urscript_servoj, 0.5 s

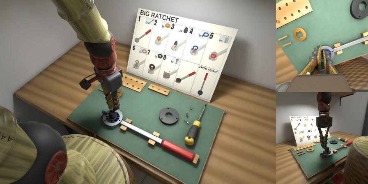R joints -13 -12 49 118 0 25 35, 353 76 79, -1 0 -100, -38 -92 0, 6. Torso joints 265. Camera 18 -244 654, 56 35 -75, 47 -88 -6
servoj([-0.2279, -0.2069, 0.8609, 2.0639, 0.0039, 0.4287, 0.6160])
rq_move(243)
set_torso([0.265])

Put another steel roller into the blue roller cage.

servoj([-0.2281, -0.2027, 0.8637, 2.0608, 0.0042, 0.4248, 0.6163])
rq_move(254)
